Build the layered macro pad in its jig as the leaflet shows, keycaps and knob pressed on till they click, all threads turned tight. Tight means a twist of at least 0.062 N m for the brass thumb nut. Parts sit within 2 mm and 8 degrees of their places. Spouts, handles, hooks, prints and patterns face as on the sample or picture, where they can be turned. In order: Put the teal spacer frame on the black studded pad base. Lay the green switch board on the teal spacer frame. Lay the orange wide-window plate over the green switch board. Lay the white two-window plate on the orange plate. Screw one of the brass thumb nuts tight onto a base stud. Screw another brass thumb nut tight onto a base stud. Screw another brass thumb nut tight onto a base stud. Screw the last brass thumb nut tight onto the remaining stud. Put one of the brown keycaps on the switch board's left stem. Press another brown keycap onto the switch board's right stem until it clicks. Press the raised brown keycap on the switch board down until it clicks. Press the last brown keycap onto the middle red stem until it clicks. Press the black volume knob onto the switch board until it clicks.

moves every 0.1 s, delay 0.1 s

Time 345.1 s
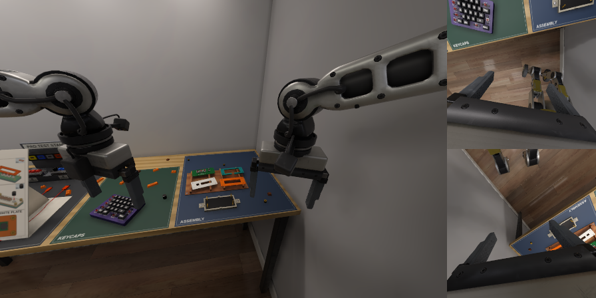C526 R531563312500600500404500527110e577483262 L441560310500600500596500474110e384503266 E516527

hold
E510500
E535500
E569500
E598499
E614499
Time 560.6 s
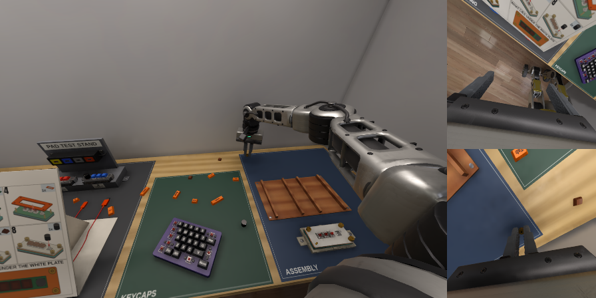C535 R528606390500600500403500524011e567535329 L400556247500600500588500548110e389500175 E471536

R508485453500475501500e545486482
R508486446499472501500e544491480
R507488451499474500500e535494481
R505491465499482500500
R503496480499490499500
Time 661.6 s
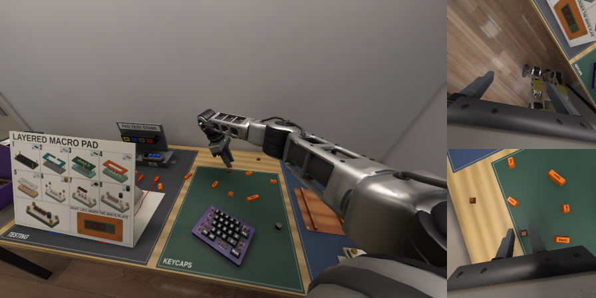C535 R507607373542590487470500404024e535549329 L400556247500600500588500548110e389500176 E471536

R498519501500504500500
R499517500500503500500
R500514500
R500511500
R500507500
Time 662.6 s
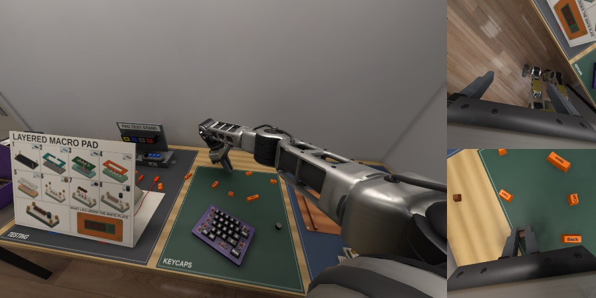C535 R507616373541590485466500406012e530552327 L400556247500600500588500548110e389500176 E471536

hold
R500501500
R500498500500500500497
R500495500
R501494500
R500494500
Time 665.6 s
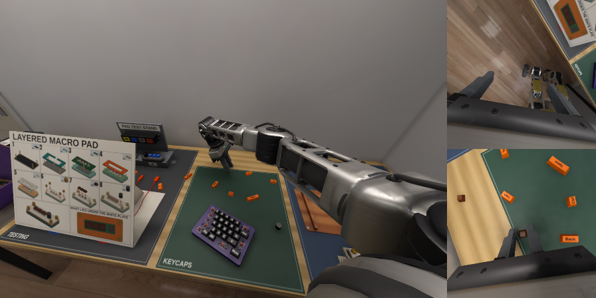C535 R507615373541590486467500405024e530552327 L400556247500600500588500548110e389500176 E471536

hold
R500502500
R500500500500500500486
hold
hold
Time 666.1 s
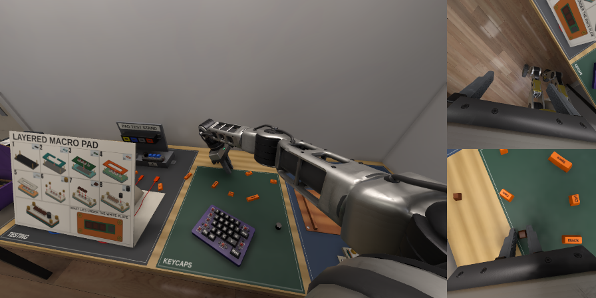C535 R507616373541590486467500405012e530552327 L400556247500600500588500548110e389500176 E471536

R500503500
R500502500
R500499500500500500497
R500496500
R500492500
R500492500
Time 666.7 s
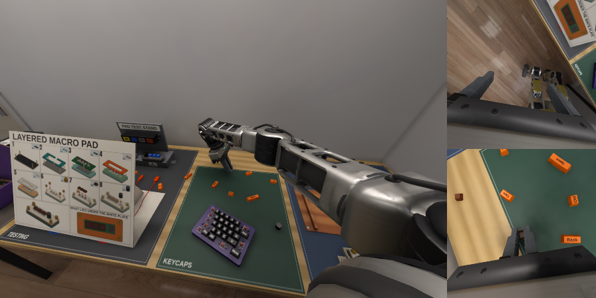C535 R507615373541590486467500405012e531551327 L400556247500600500588500548110e389500176 E471536

R500495501
hold
hold
hold
R500503500
R500507500
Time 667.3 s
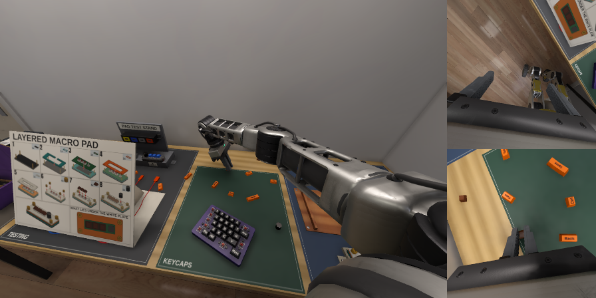C535 R507613373541590486467500406012e531551327 L400556247500600500588500548110e389500176 E471536

R500509500
R500508500500500500506
hold
hold
hold
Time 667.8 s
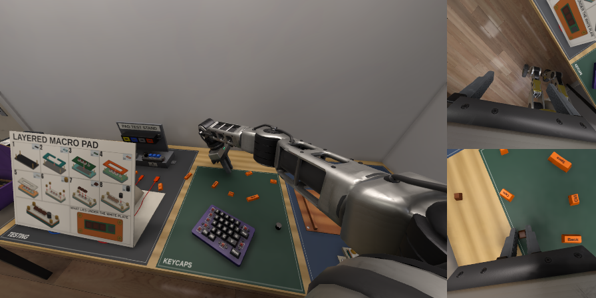C535 R507617373541590486467500406018e530552327 L400556247500600500588500548110e389500176 E471536

R500500500
R500501500
R500501500500500500492
hold
hold
hold
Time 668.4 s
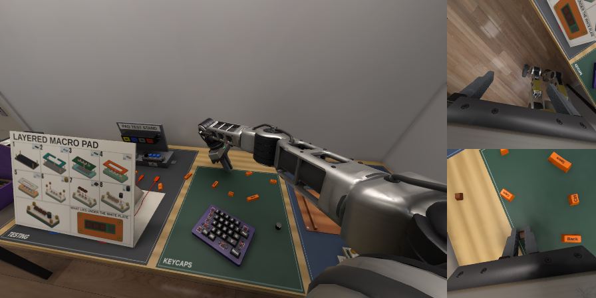C535 R507616373541590486467500406011e529552327 L400557247500600500588500548110e389500176 E471536

hold
R500501499
R500497499500500500497
R500498499
R501493501500500500503
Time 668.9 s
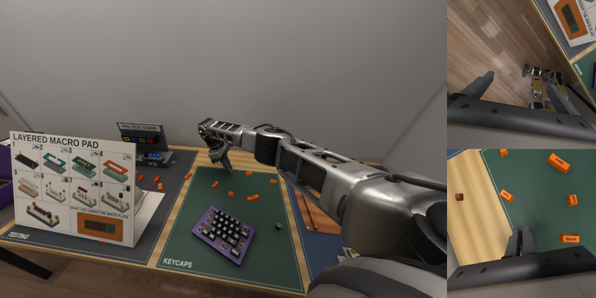C535 R507615373541590486467500405007e531551327 L400557247500600500588500548110e389500175 E471536

hold
hold
hold
R500500500500500500516
hold
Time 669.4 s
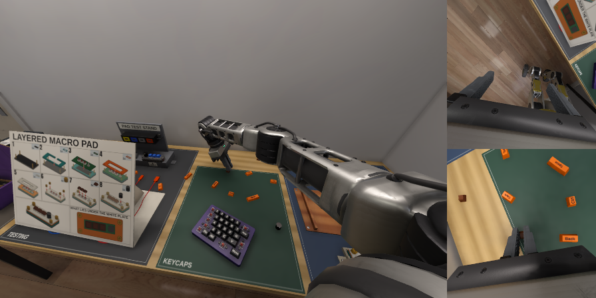C535 R507614373541590486467500405026e531551328 L400556247500600500588500548110e389500176 E471536

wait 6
R499503500500500500497
R499506501500501500500
R498507501
R498507501
hold
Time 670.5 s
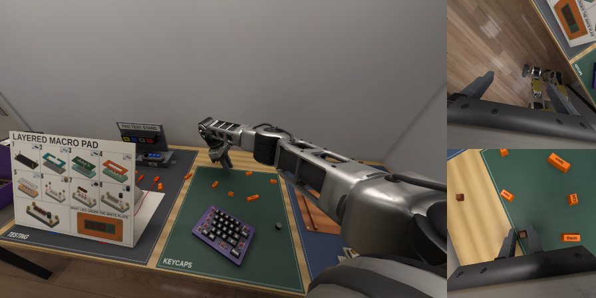C535 R506616373541590486466500406023e528552327 L400556247500600500588500548110e389500176 E471536

hold
hold
R500500500500501500487
hold
hold
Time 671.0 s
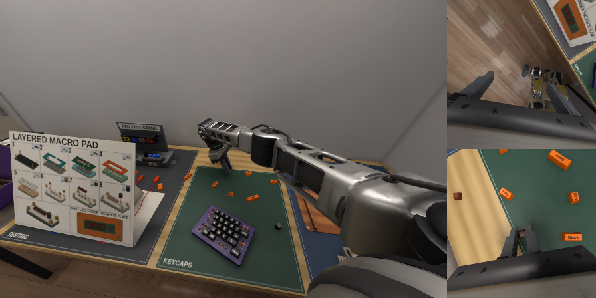C535 R506616374541590485466500406012e527552327 L400556247500600500588500548110e389500176 E471536

hold
R500501500500500500497
R500498500
R501496500499500500503
R501494500
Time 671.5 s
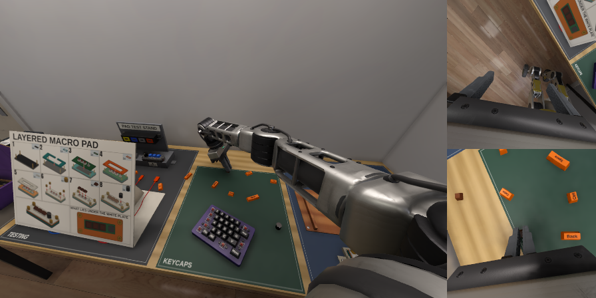C535 R506615373541590485466500406010e528551327 L400556247500600500588500548110e389500175 E471536

hold
hold
hold
R500500500500500500516
hold
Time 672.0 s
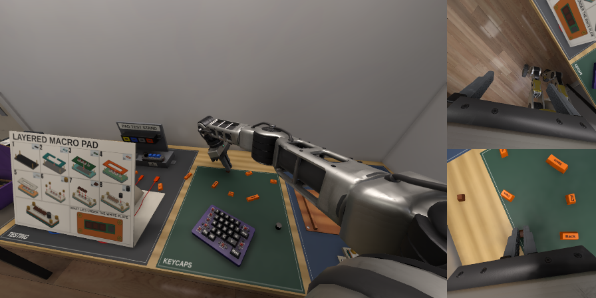C535 R506614373541590485466500406026e528551327 L400556247500600500588500548110e389500176 E471536

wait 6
R500503500500500500497
R500505500500501500496
R500506500
R500506500
hold
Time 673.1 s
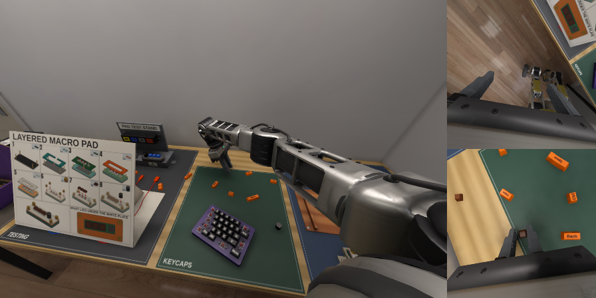C535 R506616373541590484465500406022e527552326 L400556247500600500588500548110e389500176 E471536

hold
R500500500500500500497
R500500500500500500496
hold
R500500500500500500497
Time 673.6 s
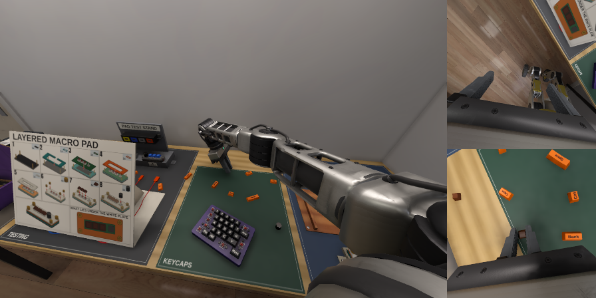C535 R506617373541590484465500406018e527552326 L400556247500600500588500548110e389500176 E471536

hold
R500500500500500500497
hold
hold
hold
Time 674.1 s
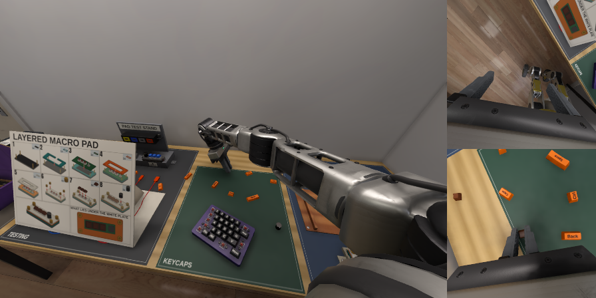C535 R506616373541590484465500406013e526552326 L400556247500600500588500548110e389500176 E471536

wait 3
R500499500
R500495500
R501492500
R500492500
R500495500
hold
